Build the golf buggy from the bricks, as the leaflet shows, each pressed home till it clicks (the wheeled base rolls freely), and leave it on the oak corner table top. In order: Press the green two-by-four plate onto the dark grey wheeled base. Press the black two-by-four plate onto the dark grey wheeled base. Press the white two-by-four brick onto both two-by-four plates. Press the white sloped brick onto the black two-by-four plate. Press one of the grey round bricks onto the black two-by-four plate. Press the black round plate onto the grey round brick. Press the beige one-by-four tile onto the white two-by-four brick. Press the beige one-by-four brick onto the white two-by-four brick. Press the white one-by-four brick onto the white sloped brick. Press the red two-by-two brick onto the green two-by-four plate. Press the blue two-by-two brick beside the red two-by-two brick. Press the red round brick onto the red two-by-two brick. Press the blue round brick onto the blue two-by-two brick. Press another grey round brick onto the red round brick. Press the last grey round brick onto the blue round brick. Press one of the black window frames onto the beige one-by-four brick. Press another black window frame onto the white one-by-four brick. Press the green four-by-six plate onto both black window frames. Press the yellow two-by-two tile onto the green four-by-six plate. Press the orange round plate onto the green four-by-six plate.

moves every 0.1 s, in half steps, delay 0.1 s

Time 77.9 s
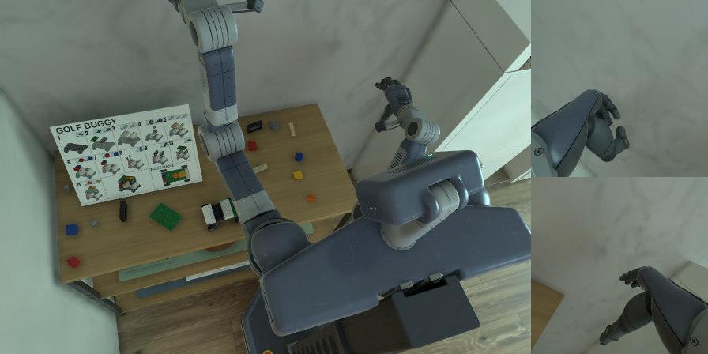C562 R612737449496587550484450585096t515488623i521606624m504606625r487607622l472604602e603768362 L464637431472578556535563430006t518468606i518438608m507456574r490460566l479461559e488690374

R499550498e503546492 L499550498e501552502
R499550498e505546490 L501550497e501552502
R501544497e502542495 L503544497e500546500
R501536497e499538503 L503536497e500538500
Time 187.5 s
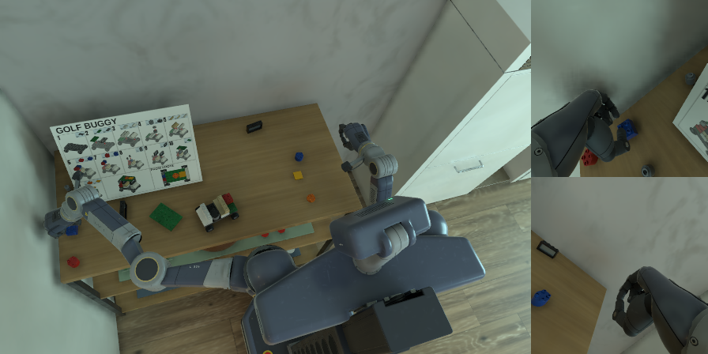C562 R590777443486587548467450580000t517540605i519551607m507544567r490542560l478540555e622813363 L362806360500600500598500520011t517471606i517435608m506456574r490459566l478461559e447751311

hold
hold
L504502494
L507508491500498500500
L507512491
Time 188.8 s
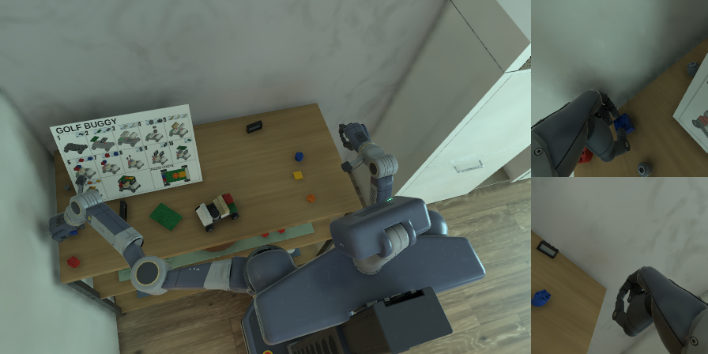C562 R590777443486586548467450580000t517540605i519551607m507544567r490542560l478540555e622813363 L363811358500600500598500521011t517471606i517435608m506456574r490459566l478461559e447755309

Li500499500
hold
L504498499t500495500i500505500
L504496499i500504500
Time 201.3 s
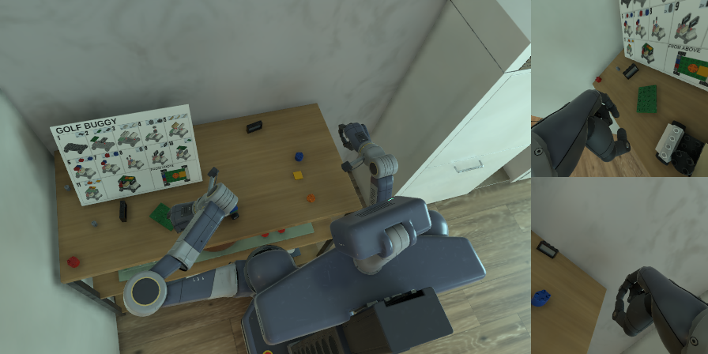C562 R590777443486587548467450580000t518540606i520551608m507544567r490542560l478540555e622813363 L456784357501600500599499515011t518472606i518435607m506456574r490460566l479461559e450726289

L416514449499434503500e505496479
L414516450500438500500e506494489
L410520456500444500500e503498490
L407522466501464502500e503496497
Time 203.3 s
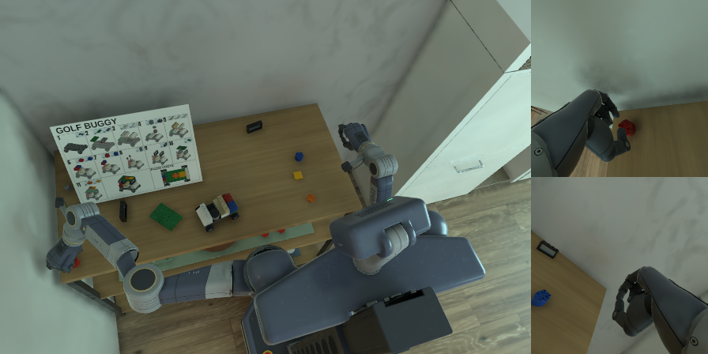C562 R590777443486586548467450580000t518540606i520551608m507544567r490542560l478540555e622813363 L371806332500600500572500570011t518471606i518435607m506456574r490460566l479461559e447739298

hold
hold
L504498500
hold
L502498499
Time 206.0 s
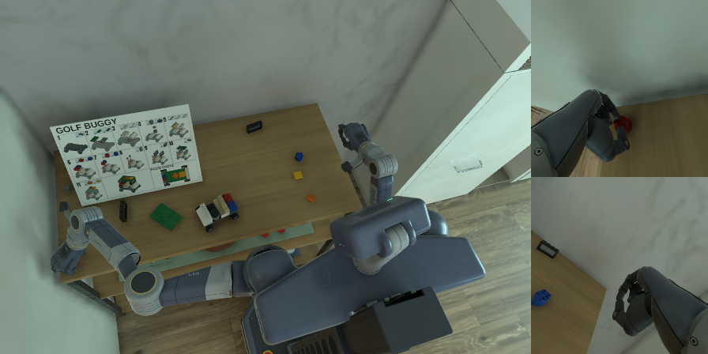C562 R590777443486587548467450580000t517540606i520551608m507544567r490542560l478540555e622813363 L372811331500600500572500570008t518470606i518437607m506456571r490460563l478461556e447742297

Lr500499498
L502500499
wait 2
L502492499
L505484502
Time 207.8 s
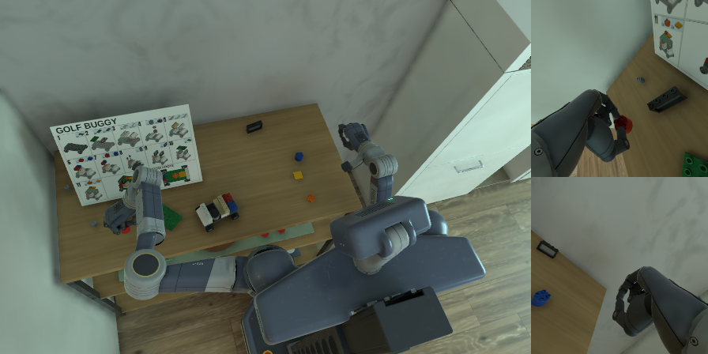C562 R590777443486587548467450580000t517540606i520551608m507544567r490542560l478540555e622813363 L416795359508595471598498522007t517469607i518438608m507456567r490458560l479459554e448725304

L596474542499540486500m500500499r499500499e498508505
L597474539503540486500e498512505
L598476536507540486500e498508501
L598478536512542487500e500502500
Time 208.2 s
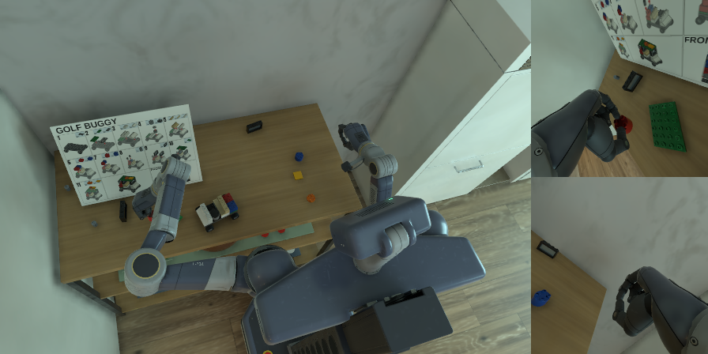C562 R590777443486587548467450580000t517540606i520551608m507544567r490542560l478540555e622813363 L437789368509594468599488490007t517469607i518438608m507456566r490458559l478459553e448727304

L598480536517542489500e499502498
L600482536520542492500e499508503
L600484536521544494500e497510503
L600488536522546496500e497514508
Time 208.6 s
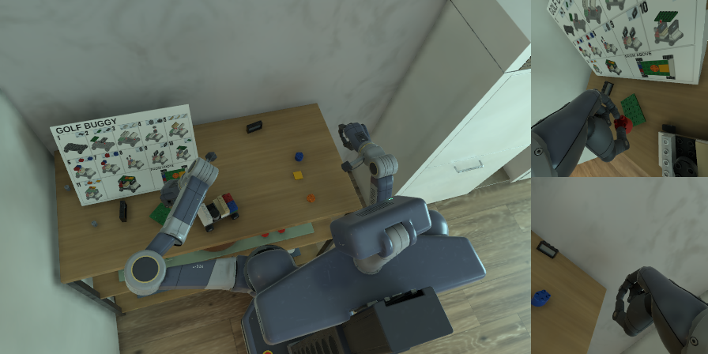C562 R590777443486586548467450580000t517540606i520551608m507544567r490542560l478540555e622813363 L459785377505597478589485457007t517469607i518438608m507456566r490458559l478459553e448728304

L602496535523548498500
L599504534521548498500
L595516534519548499500
L585532529515546500500
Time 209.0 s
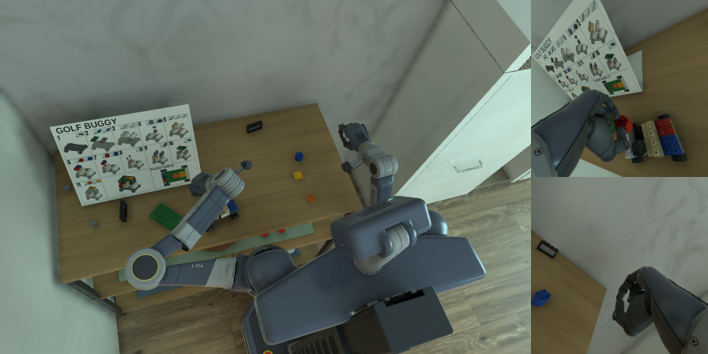C562 R590777443486587548467450580000t517540606i520551608m507544567r490542560l478540555e622813363 L481785385501600493567494426007t517469607i518438608m507456566r490458559l478459553e447734310

L559542518511532500500
L531542507506514500500
L512526502t500497499
L504508499502500499500t500498499i500503498m500500501
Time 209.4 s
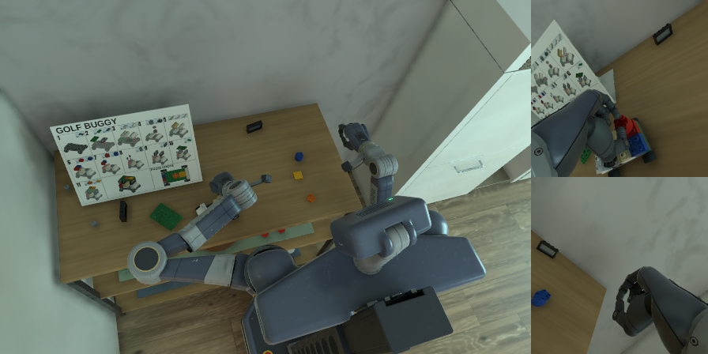C562 R590777443486587548467450580000t517540606i520551608m507544567r490542560l478540555e622813363 L491793389500600499551499414007t517469607i518438608m507456566r490458559l478459553e446740313

Rt501502500 Lr500500501l501500501
Lm500500502
Rt501502499
hold
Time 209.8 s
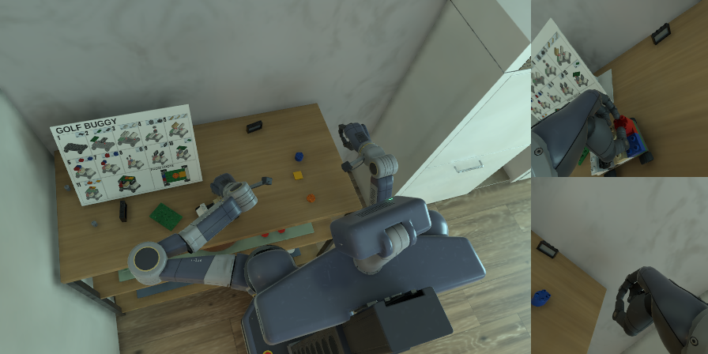C562 R590777443486586548467450580000t517540606i520551608m507544567r490542560l478540555e622813363 L492794389500600500551500414007t517469607i518438608m507456568r490458560l479459554e446741313

L499498498
hold
hold
hold
L498500494500502500500
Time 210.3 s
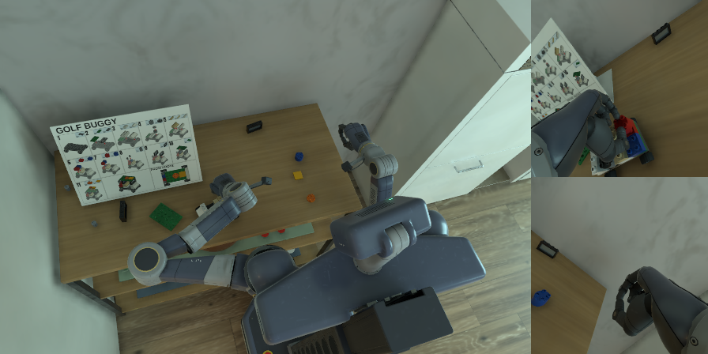C562 R590777443486587548467450580000t517540606i520551608m507544567r490542560l478540555e622813363 L491794389500600500551500414007t517469607i518438608m507456568r490458560l479459554e446741313

L497502493501504497500
L497502493
L498502494
L499504498
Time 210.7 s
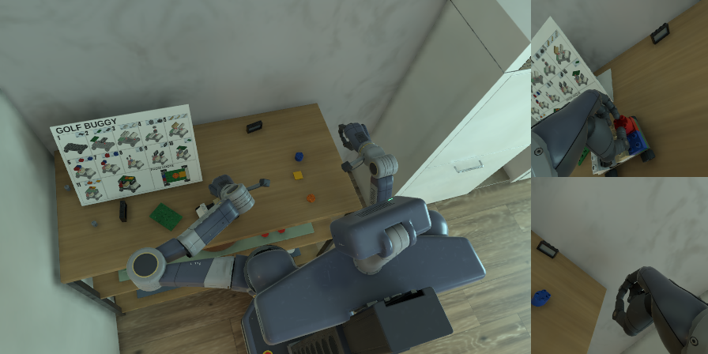C562 R590777443486586548467450580000t517540606i520551608m507544567r490542560l478540555e622813363 L490795388501600500549499413007t517469607i518438608m507456568r490458560l479459554e446741309

L500504500
L499504498
L501504497
hold
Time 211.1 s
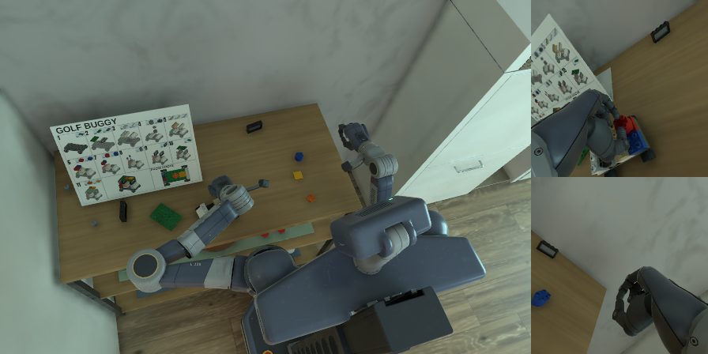C562 R590777443486587548467450580000t517540606i520551608m507544567r490542560l478540555e622813363 L490796388501600500549499413007t517469607i518438607m507456568r490458560l479459554e446742309

hold
Rt500501500
hold
Rt500501499
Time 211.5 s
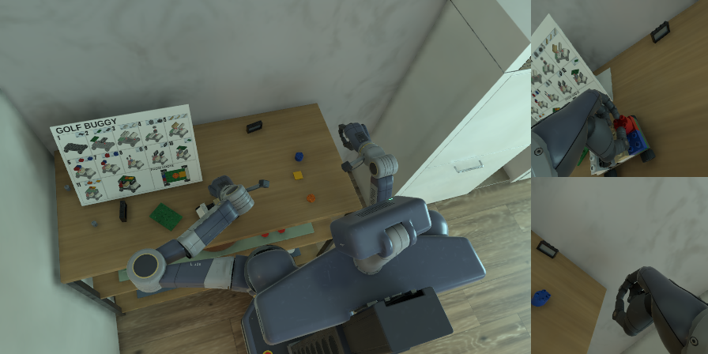C562 R590777443486587548467450580000t517540606i520551608m507544567r490542560l478540555e622813363 L490796388501600500549499413007t517469607i518438607m507456568r490458560l479459554e446742309

L501502497t501497499i501504499
L501506497m500500499
L501510497r500500499l500500499
L501514497m500500498
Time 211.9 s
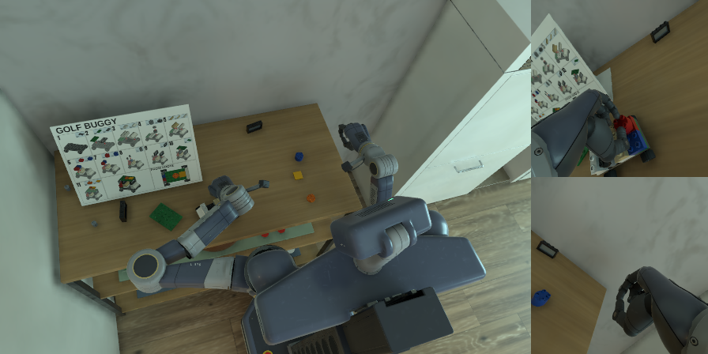C562 R590777443486586548467450580000t517540605i520551608m507544567r490542560l478540555e622813363 L490796388501600500549500413007t518469606i518437607m507456567r490458560l479459554e446742309

L501516497500500500500
L501516497
L501518497
L499518498
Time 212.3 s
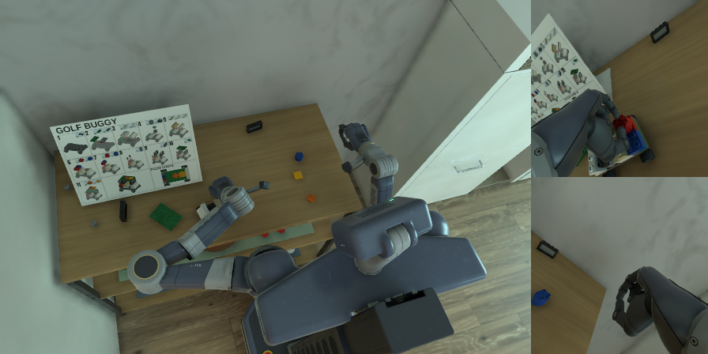C562 R590777442486586548467450580000t517540605i520551608m507544567r490542560l478540555e622813363 L490797388501600502549501413007t518469606i518437607m507456566r490458559l478459553e446744309

L499516498
L499510496
L499506496
L499504498
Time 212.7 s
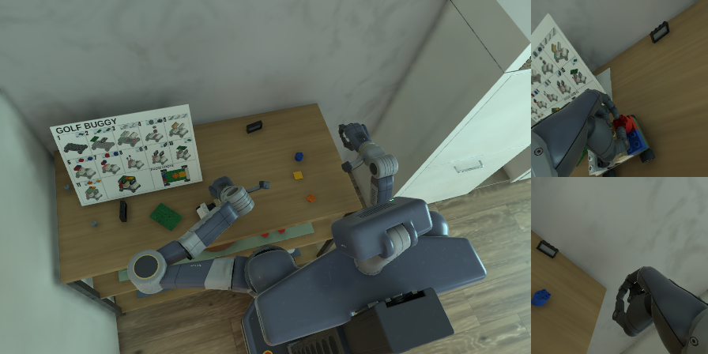C562 R590777443486587548467450580000t517540605i520551608m507544567r490542560l478540555e622813363 L490797388501600501549500413007t518469606i518437607m507456566r490458559l478459553e446744309

L499502498
L501500497e499490503
Le501490504
hold
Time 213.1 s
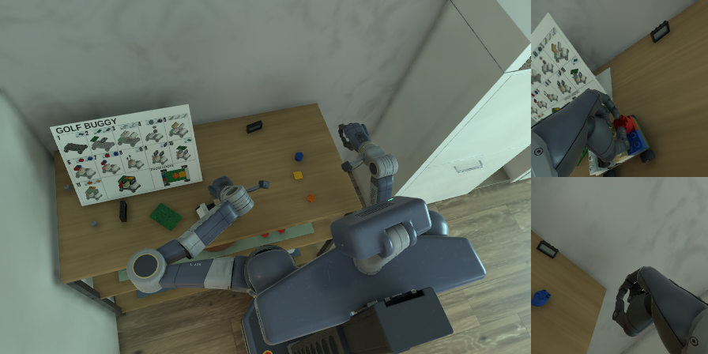C562 R590777443486587548467450580000t517540605i520551608m507544567r490542560l478540555e622813363 L490797388501600501549500413007t518469607i518438608m507456566r490458559l478459553e446743309

hold
L501500497
L501498497t500498499i500502499
L501496497t500501500i500499500
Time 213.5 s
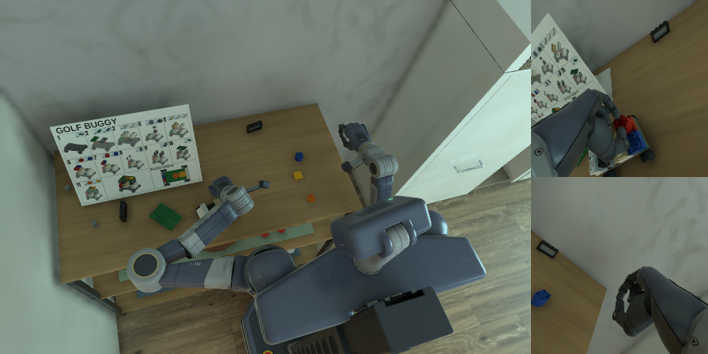C562 R590777443486587548467450580000t517540605i520551608m507544567r490542560l478540555e622813363 L490797388501600500549500413007t518469607i518438608m507456566r490458559l478459553e446742309

L501492497t500502500i500498500
L502484499t500503500i500497500
L504480500t500502500m500500502r500500502l500500502
L519482514500504500500m500500505l500500503
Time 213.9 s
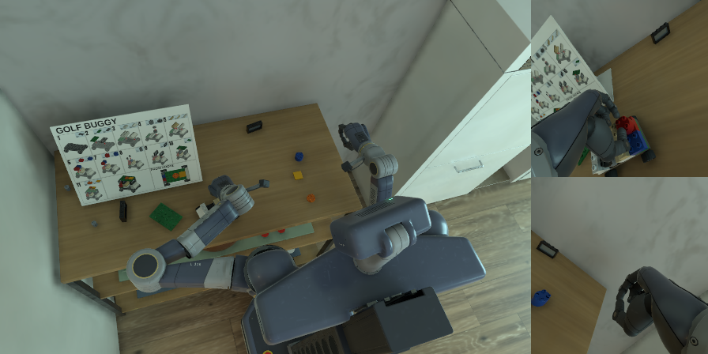C562 R590777443486586548467450580000t517540605i520551608m507544567r490542560l478540555e622813363 L491794388501600500549500413011t517472607i518435608m507456566r490458559l478460554e446741309

L537484528500508500500i499499500m500500506l500500503
L560490547501510502500m500500506r500500502
L578494562501514502500r500500502l500500502e523490613
L590498570498516501500e535494622
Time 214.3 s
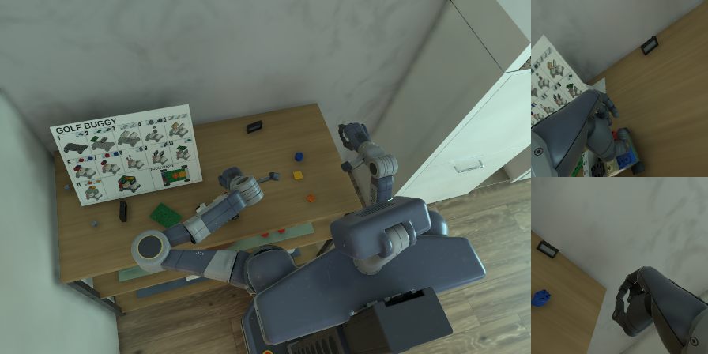C562 R590777443486587548467450580000t517540605i520551608m507544567r490542560l478540555e622813363 L500792396501600501543500410012t518472607i517434608m507456573r490458562l478460556e447740321

L593500573500516500500r500500502e549498618
L593502573502516499500m500500501r500500502l501500501e558500608
Rt501502500 L593504573502516499500e562506598
L593508573500514500500r500500502e571508592
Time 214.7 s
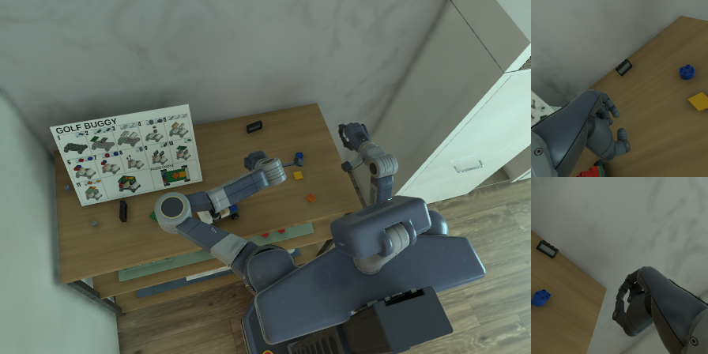C562 R590777443486587548467450580000t517540605i520551608m507544567r490542560l478540555e622813363 L523793415501600500530500405012t518472607i517434608m507457574r490458564l478460558e461739352

L593512571501514502500r500501501l500501501e574512583
L593516571503516501500r500501501e578514572
L590522570502516499500r500501501e575516561
L582530567502516499500e574520550
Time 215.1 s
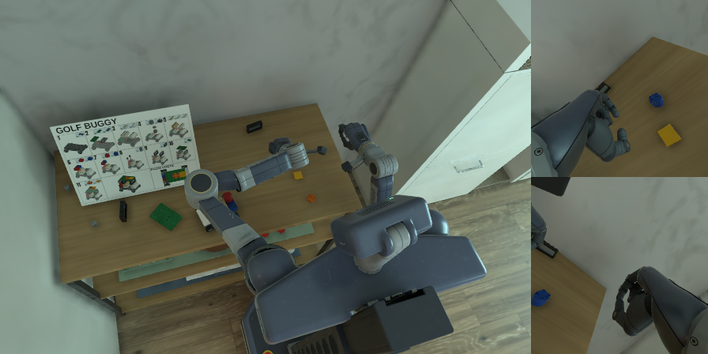C562 R590777443486587548467450580000t517540606i520551608m507544567r490542560l478540555e622813363 L544796431500600499519499402012t518472607i517434608m507456574r490459566l478461559e479742369

L570536558502514499500e570524541
L548540539502510499500l501500500e549524526
L525538520
L507522508502502499500
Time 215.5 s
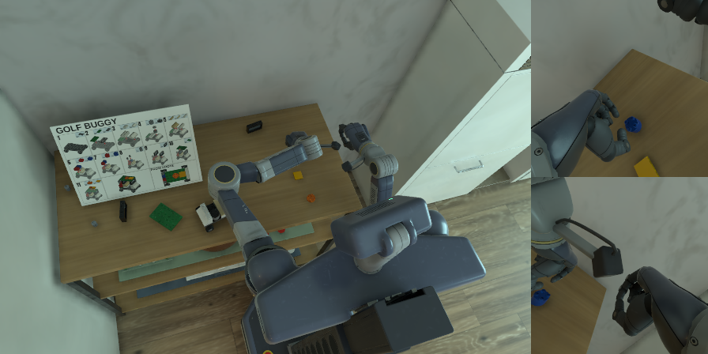C562 R590777443486587548467450580000t517540606i520551608m507544567r490542560l478540555e622813364 L556805441500600499512499401012t518472607i517434608m507456574r490460566l479461559e490747376

hold
hold
Rt500501499
L501502497
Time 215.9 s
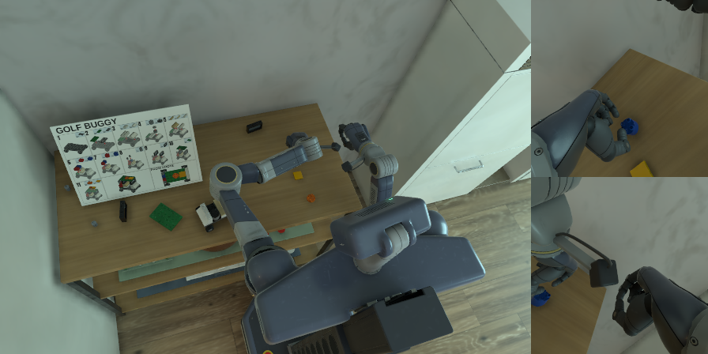C562 R590777443486586548467450580000t517540606i520551608m507544567r490542560l478540555e622813364 L556806441500600500511500401012t518472607i517434608m507456574r490460566l479461559e490747376

L501512497
L503522497500498500500
L503522497
L501516497
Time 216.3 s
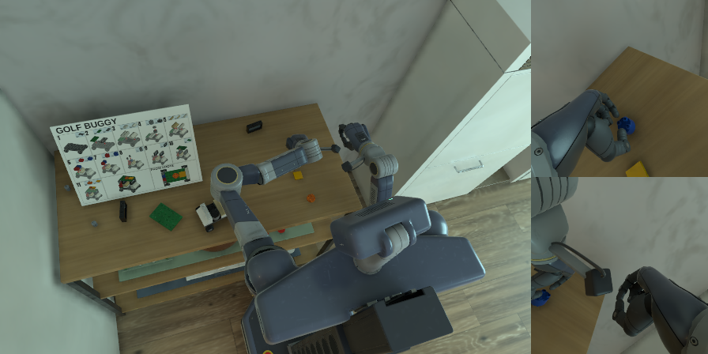C562 R590777443486587548467450580000t517540606i520551608m507544567r490542560l478540555e622813364 L556810441500600499512499401012t518472607i517434608m507456574r490460566l479461559e491749376

L499512498
L499506498
L499502498
hold
hold
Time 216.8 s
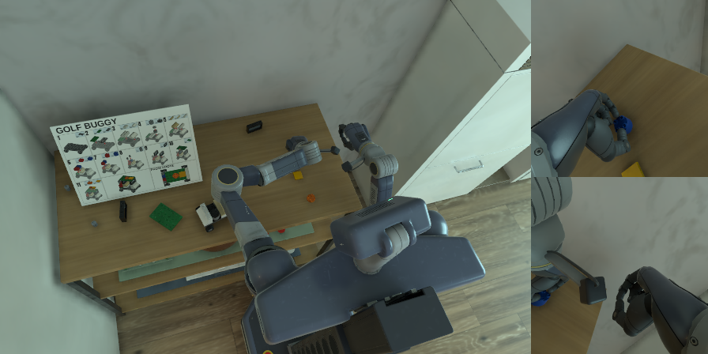C562 R590777443486586548467450580000t517540606i520551608m507544567r490542560l478540555e622813364 L556811441500600500512500401012t518472606i517434607m507456574r490460566l479461559e491750376

L499500498t500495500i500504501
hold
Lt500497500i501504501
L499500498t500501499i501505500
Li501505500
Lt500499499i500501499
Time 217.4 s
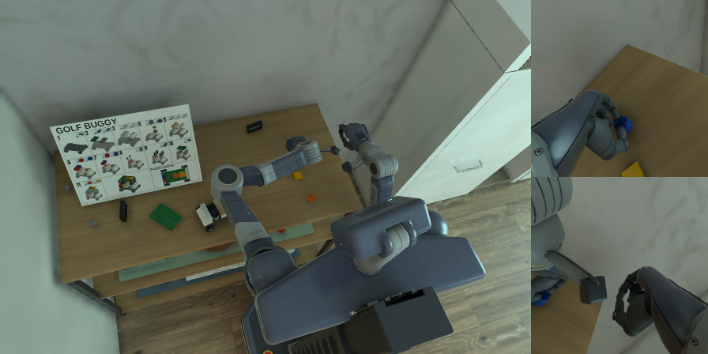C562 R590777443486587548467450580000t517540606i520551608m507544567r490542560l478540555e622813364 L556811441500600500512500401008t517471607i518439608m507456574r490460566l479461559e491750376

Lt501495498i500501499m500500497r500500497l500500498
hold
Li500503499m500500497r500500497l500500497
Li500504499m500500497r500500497
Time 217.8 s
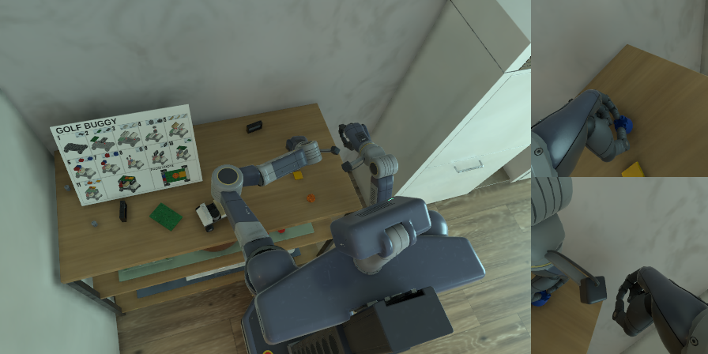C562 R590777443486586548467450580000t517540606i520551608m507544567r490542560l478540555e622813364 L556811441500600500512500401007t518470606i518438608m507456572r490460564l479461557e491750376

Lm500500497r500500497l501499498
L499502498m500500497l501499498
Lm500500497r500499498l500499498
Lm500500497r500499498l500499498
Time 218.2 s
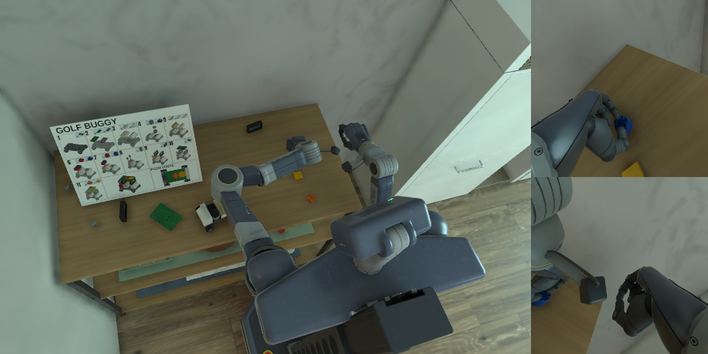C562 R590777443486586548467450580000t517540606i520551608m507544567r490542560l478540555e622813364 L556811441500600500512500401007t518470607i518438608m507456568r490460560l479460554e491750376

Lm500499498
hold
hold
L499494498r500499499
L499484496
